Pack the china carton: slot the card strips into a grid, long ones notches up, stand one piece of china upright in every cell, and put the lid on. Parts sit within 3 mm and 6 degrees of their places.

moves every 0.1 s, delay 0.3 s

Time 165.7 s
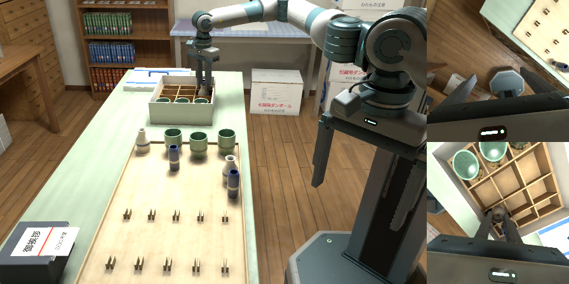C532 R494641583500600500425500566032e576564603 L562596360501600499432501573128e630555315

R506473457500499500500e491496498
R507482439500498500500e485499497
R508490430500498500500e478498495
R509496427500498500500e472500493
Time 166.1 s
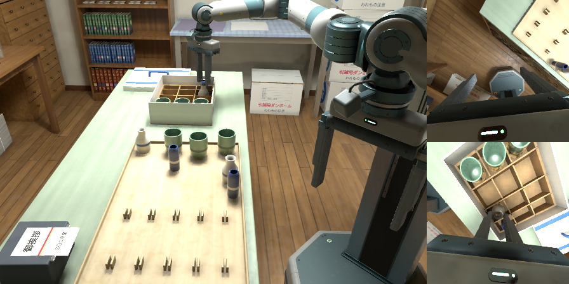C532 R494632581500600500425500566032e577561603 L562596360501600499432501573128e630555315

R509499426499498500500e467502491
R509499426499498500500e461503488
R509499425499498500515e457503486
R509499425499497500500e452502482
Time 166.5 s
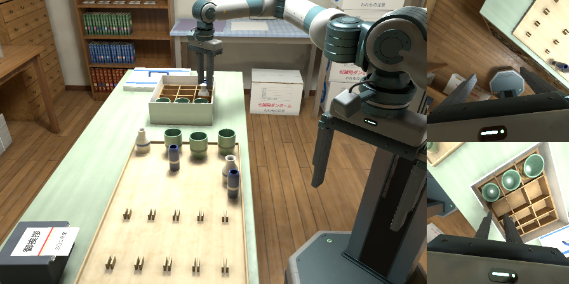C532 R496628561500600501424499564032e571561601 L562597360501600499432501573128e630555315

R509499425e448505479
R508499425499497500500
R508498425
R509499426499498500500
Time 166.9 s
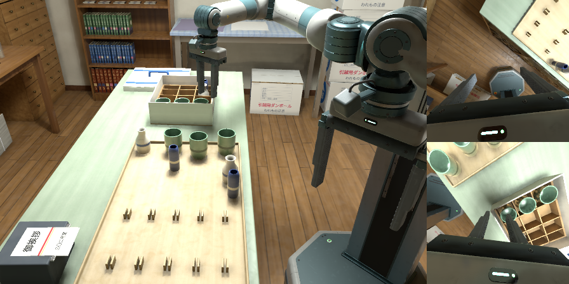C532 R499628536500600501422499563047e558561597 L562597360501600499432501573128e629555315

R510499426499498499500
R511499426499498499500
R512499426499497500500
R513499426
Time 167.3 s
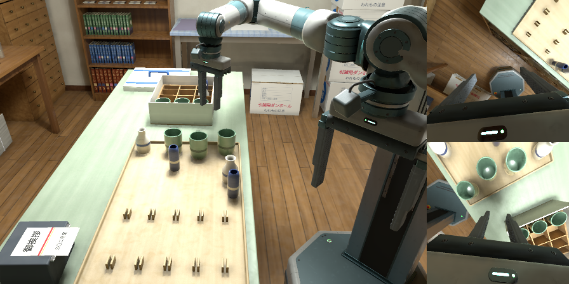C532 R501628512499600500420499561047e540563588 L562597360501600499432501573128e630555315

R514499427500498500500
R516499427500498500500
R517499427500498500500
R518499427499497500500
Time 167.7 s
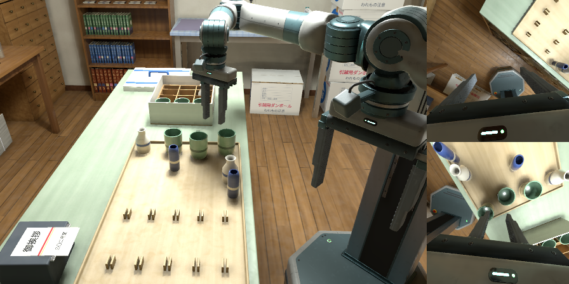C532 R505628488500600500419500558047e520565572 L562597360501600499432501573128e630554315

R519499428e460506422 Le500501500
R520499428499498500500e466504421
R520500430499498500500e472503421
R518504439
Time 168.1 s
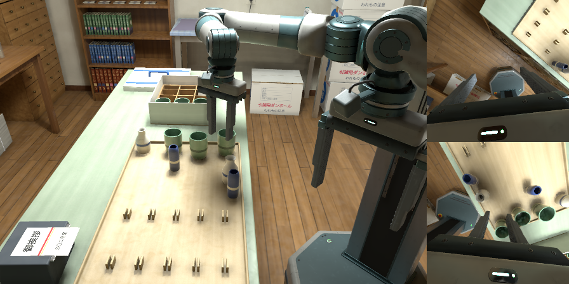C532 R510628464500600501418499557047e503568548 L562597360501600499432501573128e630554315

R514509452499498500500
R509509471
R505505486
hold
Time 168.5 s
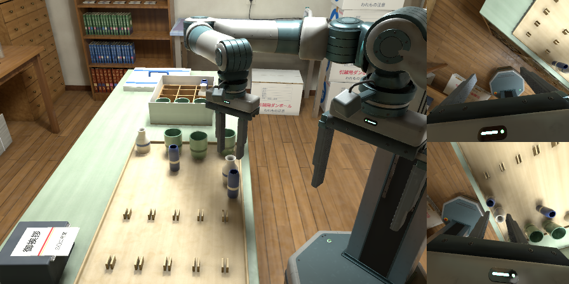C532 R516629442500600500416500555047e493570523 L562597360501600499432501573128e630554315

hold
hold
hold
hold
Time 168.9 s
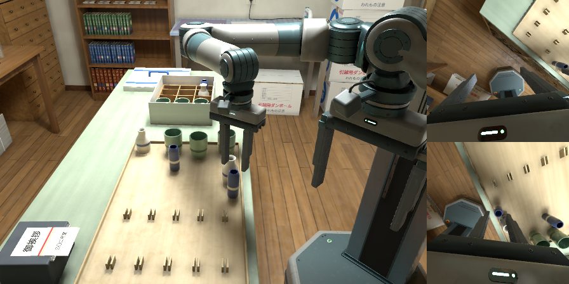C532 R518631434500600500416500554047e492571515 L562596360501600499432501573128e629554315

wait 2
R501506500
R500513500
R500521501e501507501
R500525501
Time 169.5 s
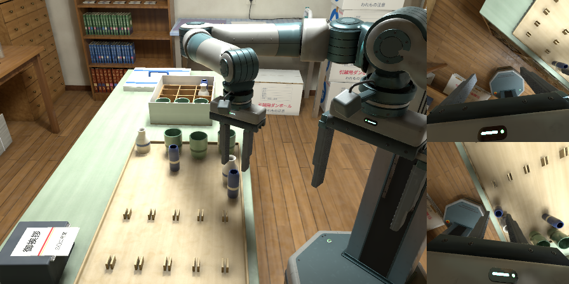C532 R518631434500600499416500554047e492571515 L562596360501600499432501573128e630554315

R501525500
R501522500
R502514500
R501506500
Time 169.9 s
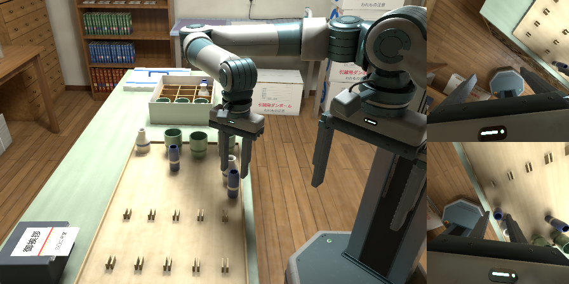C532 R518638435500600500416500554047e492573516 L562596360501600499432501573128e630554315

hold
hold
R501499500500500500474
hold
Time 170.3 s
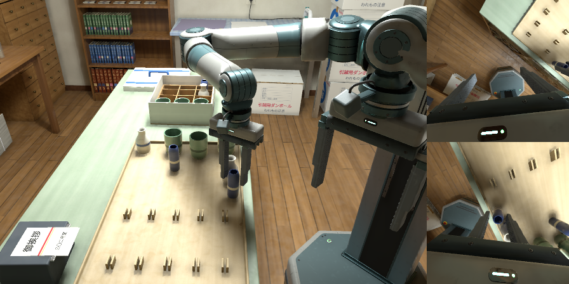C532 R518643435500600500416500554047e492576516 L562597360501600499432501573128e630554315

hold
hold
hold
hold
R501491500
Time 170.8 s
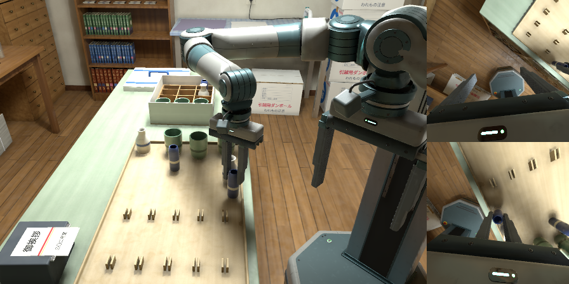C532 R518643435500600500416500554030e492576516 L562596360501600499432501573128e630554315

R501482500
R501469500
R502463500
R502464500
R502471500
R502483500
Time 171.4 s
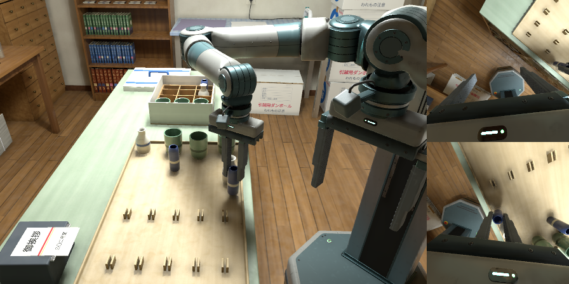C532 R517639435500600500416500554030e492574516 L562597360501600499432501573128e630554315

R501491500
hold
hold
hold
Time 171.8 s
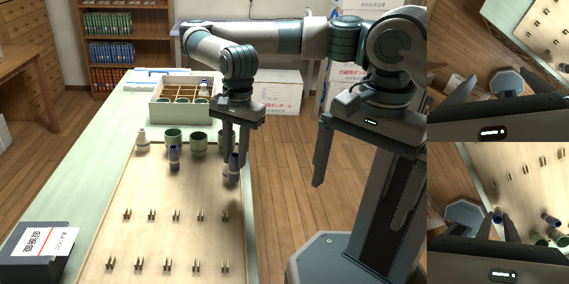C532 R518629435500600500416500554030e492570515 L562596360501600499432501573128e630554315

R502494500
R502488500
R502479500
R501473503
R497468517
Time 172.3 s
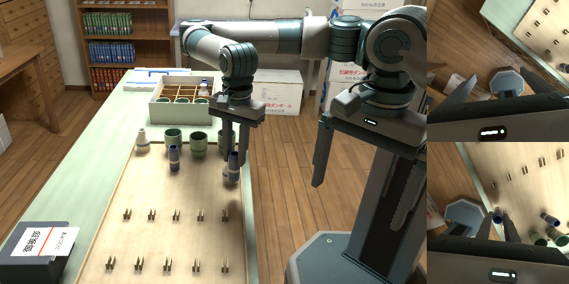C532 R518628435500600500416500554030e492570515 L562596360501600499432501573128e630554315

R492467536501499500500
R488475553e514487557
R486486564500498500500
R485494569500498500500
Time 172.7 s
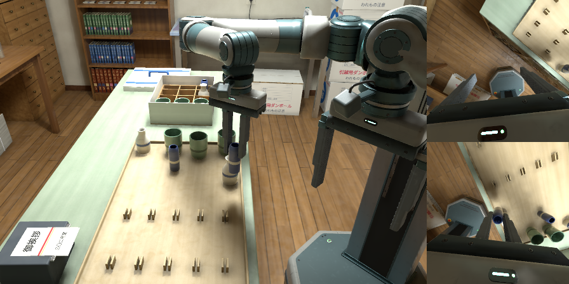C532 R517621436500600500416500554030e492566516 L562597360501600499432501573128e630554315

R485498570501497500500
R485499570
R486499570501498500500
R485498570501498501500
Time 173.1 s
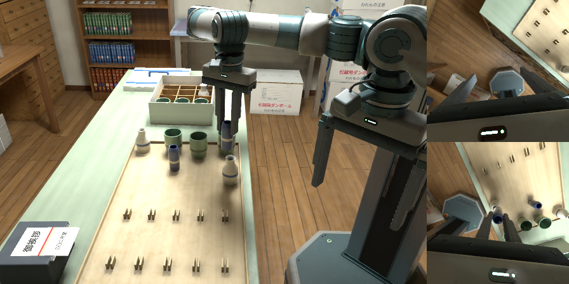C532 R512615454500600499415501552030e498563537 L562596360501600499432501573128e630554315

R485498571500498501500
R485499571501497501500
R485499570
R485499570501497500500e551499546
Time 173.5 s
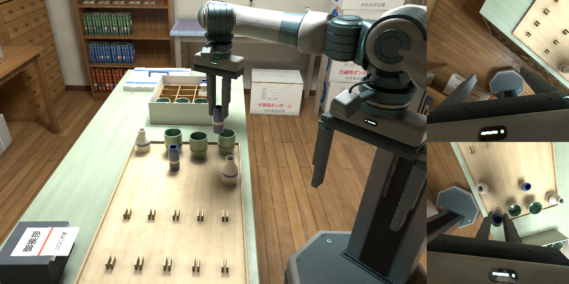C532 R507615477500600499413501550030e511563561 L562597360501600500432501573128e630554315

R485498570e550501540
R485498570500498500500e550502536
R485498570500498501500e547502530
R485499570501498501500
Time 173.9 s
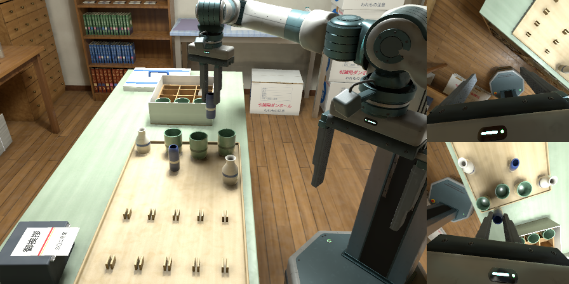C532 R501615500500600500412500547030e528562579 L562596360501600500432501573128e630554315

R485499570501497501500
R485499570
R485498570501498500500e532501515
R484498571501498500500e530495513
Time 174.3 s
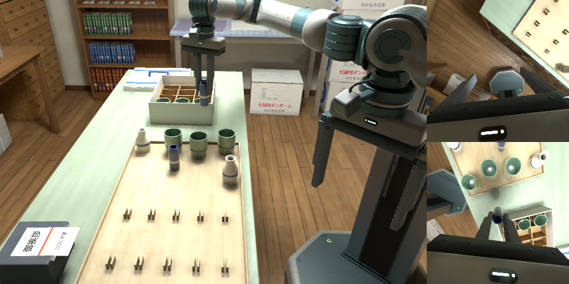C532 R495615523500600499411501545030e545563591 L562596360501600499432501573128e630554315

R484498571501498500500e524488509
R485499571501497501500e520489507
R485499570
R485498570501497501500
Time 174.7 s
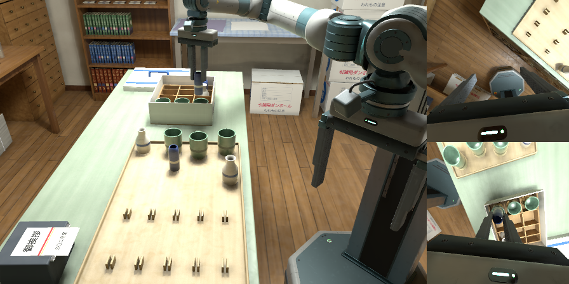C532 R490615545500600499410501543030e556563597 L562596360501600499432501573128e630554315

R484498570
R484499570501498501500e500499500
R484501568501498501500e494500498
R487505558e494501498
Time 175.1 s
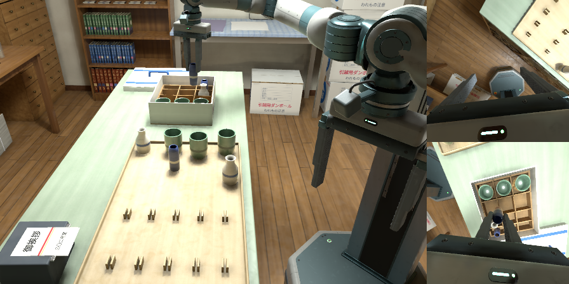C532 R484615568500600499408501540030e563560599 L562596360501600499432501573128e630554315

R490509545e493503498
R494508527e493501498
hold
R500502503501499500500
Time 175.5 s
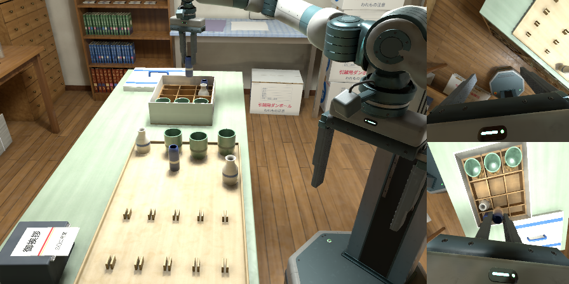C532 R479616590501600499407501538030e563560599 L562597360501600499432501573128e630554315

R501498499
R501498499
hold
hold
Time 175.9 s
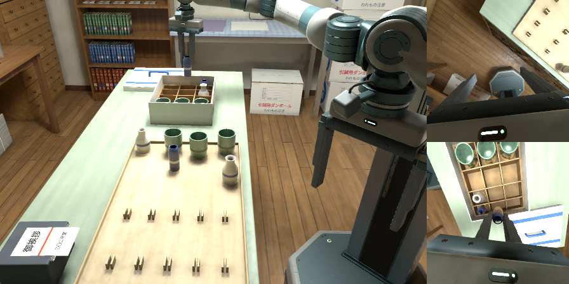C532 R477618597500600500407500537030e562560599 L562597360501600499432501573128e630554315

hold
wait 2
R501508499
R501518499
R501530499
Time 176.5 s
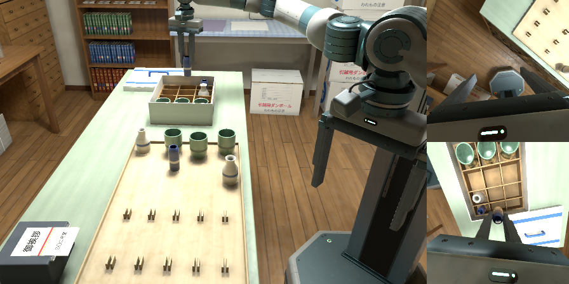C532 R477618597500600500407500537030e562560598 L562596360501600499432501573128e630554315

R501536500e501511501
R501540500
R501540500
R501536500
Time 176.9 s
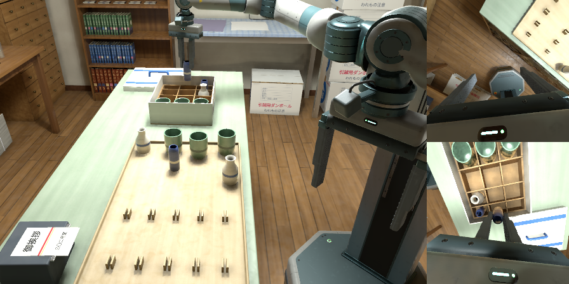C532 R477625597500600500407500537030e562560599 L562596360501600499432501573128e630554315

R501530500
R501522500
R502516500
R502508500
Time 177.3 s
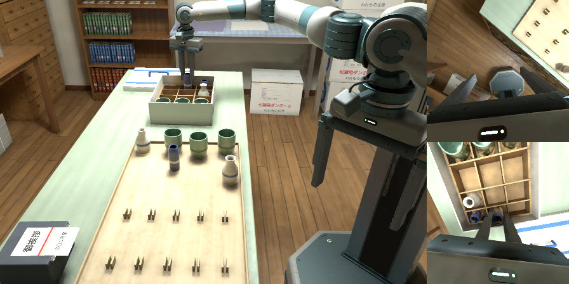C532 R476638597501600500407501537030e561564599 L562597360501600499432501573128e630553315

hold
hold
hold
R501499500500500500514
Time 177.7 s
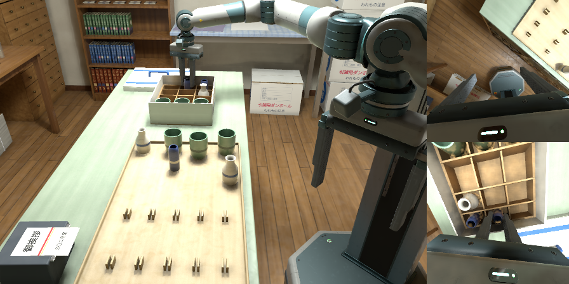C532 R477643597500600500407500537030e561564599 L562596360501600499432501573128e630554315

R501499500500500500506
hold
hold
hold
hold
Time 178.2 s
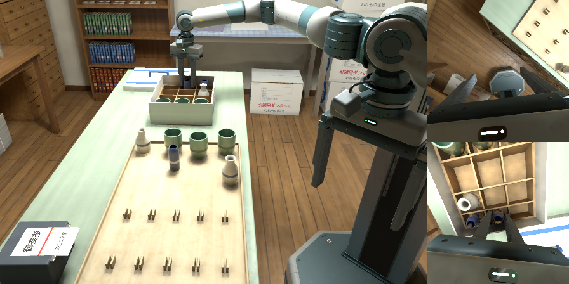C532 R477643597500600500407500537036e561565599 L562596360501600499432501573128e630553315

R502489500
R502478500
R502463500
R501455499e502493500
R501457500
R501465500
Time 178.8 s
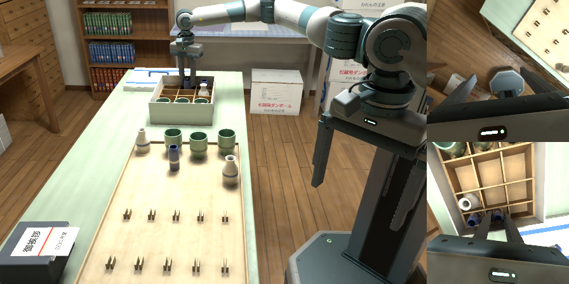C532 R477641597500600500407500537036e561564599 L562596360501600499432501573128e630553315

R501478500
R501489500
hold
hold
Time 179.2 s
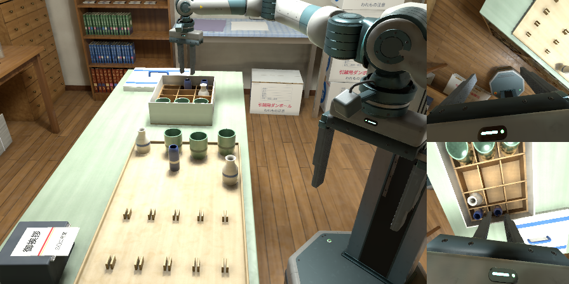C532 R477628597500600500407500537036e562561599 L562597360501600499432501573128e630554315

hold
B498497500
B493487500
B486474500
B479461501
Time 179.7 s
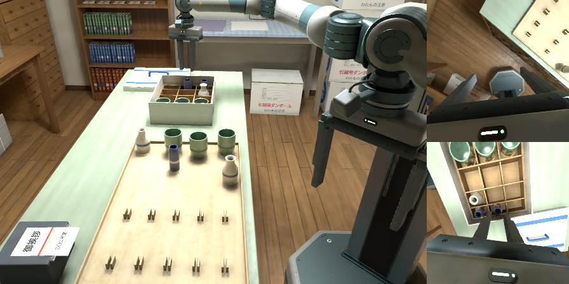C532 R476626597500600500407500537036e562561599 L562596360501600499432501573128e630554315

B473452501
B470447501
B471448500
B475454500
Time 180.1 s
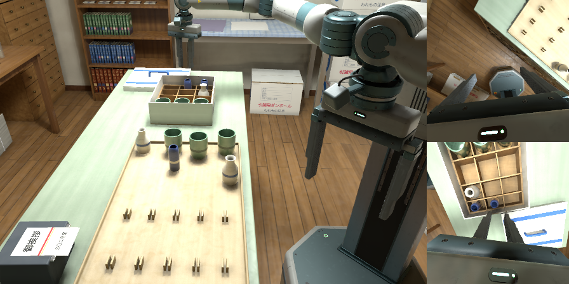C532 R474625606500600500407500537036e559561609 L560597369500600500432500573128e627553325

B480463500
B486475500
hold
hold
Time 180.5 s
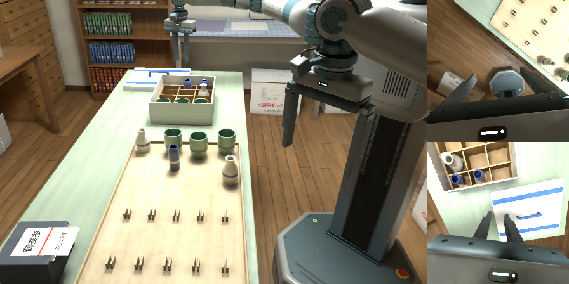C532 R468626631500600499407501537036e553561632 L554596394501600499432501573128e622553348

hold
hold
hold
hold
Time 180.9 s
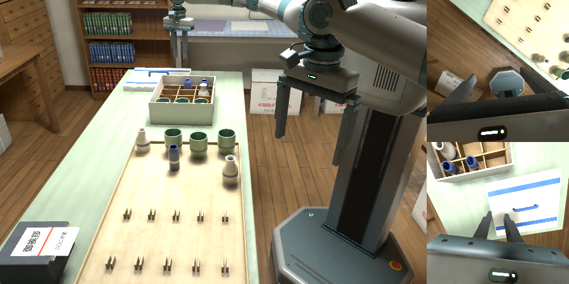C532 R466626637500600500407500537036e552560639 L552596400501600499432501573128e621554355

hold
hold
hold
hold
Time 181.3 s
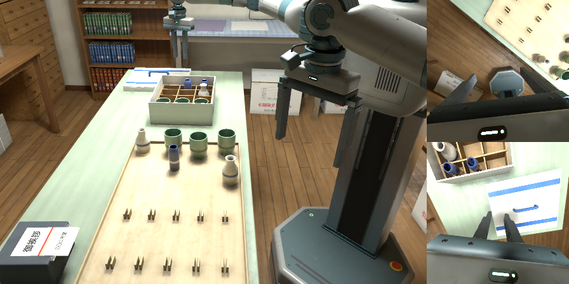C532 R466626637500600500407500537036e551561639 L552596400501600499432501573128e620553355

hold
hold
hold
hold
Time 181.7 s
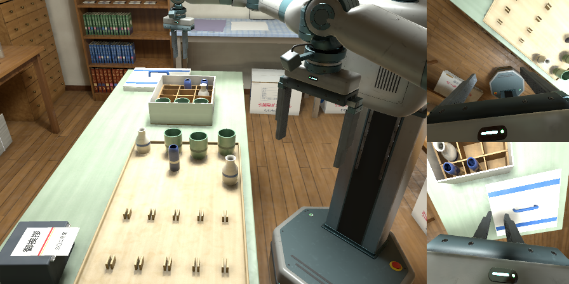C532 R466626637500600500407500537036e551561639 L552597400501600500432501573128e620554355

hold
R505499486500500500509
R509499470
R514499451
R517499439e506502502
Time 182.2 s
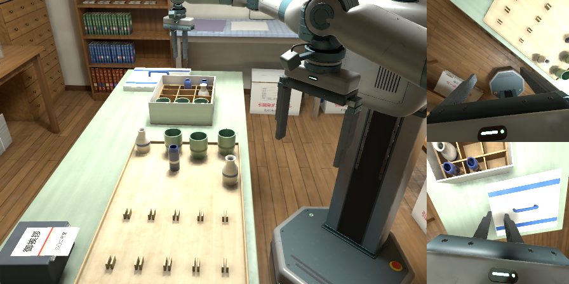C532 R466626637500600500407500537036e551561639 L552596400501600499432501573128e620554355

R519499432e500502500
R519500429e496505499
R519500428
R519500427
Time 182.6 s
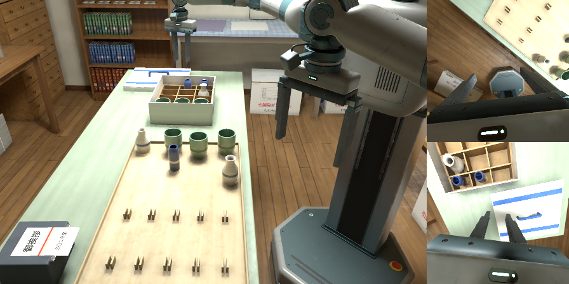C532 R470626625500600501407500537045e553560640 L552596400501600499432501573128e620553355

R520500427
R520499428e479502493
R520499428e472505489
R520499428
